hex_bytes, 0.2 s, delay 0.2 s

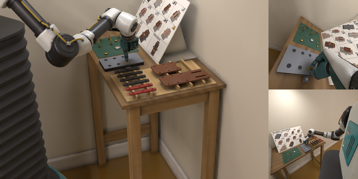R -65 813 1714, 0 100 0, 2 0 100, 1, tips 15 32 125, 16 53 126, 6 44 71, -10 41 63, -22 39 57. Base. Camera 851, -2 50 87, 100 4 0

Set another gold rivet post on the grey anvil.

827853747800800800EEA7F381980A7F77F180E8008008008007FF813800800800800800800
